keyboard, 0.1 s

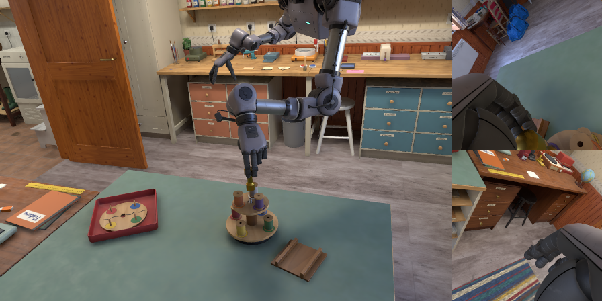R -54 487 1770, 0 100 0, -98 0 -22, 96, tips 15 -12 123, 26 105 124, 5 106 125, -16 106 122, -40 102 103. L 22 536 919, 1 100 0, -15 0 99, 25, tips 15 -27 124, 22 -66 125, 5 -66 125, -12 -43 56, -28 -39 51. Base. Camera 763, -4 45 89, 100 9 0

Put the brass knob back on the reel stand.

L> a1 f6 x15
